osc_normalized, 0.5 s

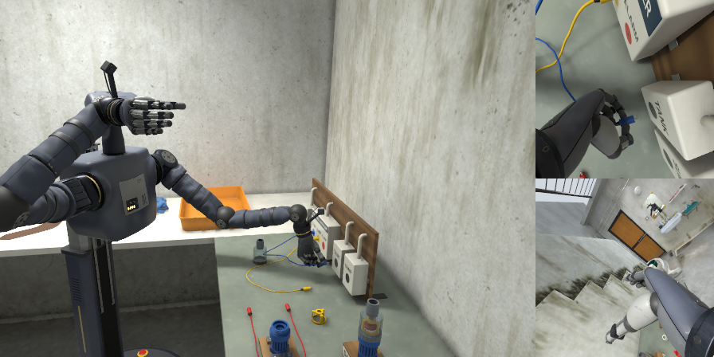R 479 -275 685, 94 33 1, 33 -94 2, 96, tips 15 -12 123, 21 106 124, 4 106 125, -13 107 122, -28 104 102. L 731 269 69, 69 -40 -60, 35 -54 76, 2, tips 18 -34 106, 19 -57 108, 6 -45 62, -10 -43 56, -22 -42 51. Base. Camera 926 -943 748, -32 91 -27, 94 33 2

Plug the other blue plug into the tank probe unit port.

[0.000, 0.000, 0.000, 0.000, 0.000, 0.000, -1.00, 0.000, 0.000, 0.000, 0.000, 0.000, 0.000, 0.000, 0.000, 0.000, 0.000, 0.000, 0.000, 0.000, 0.000, 0.000, 0.037, 0.019, -0.016, -0.004, 0.005, 0.005, 1.00, -0.005, -0.001, -0.001, -0.001, 0.004, 0.000, 0.000, 0.000, 0.000, 0.000, 0.000, 0.000, 0.000, 0.000, 0.000, 0.000, 0.000, 0.000]
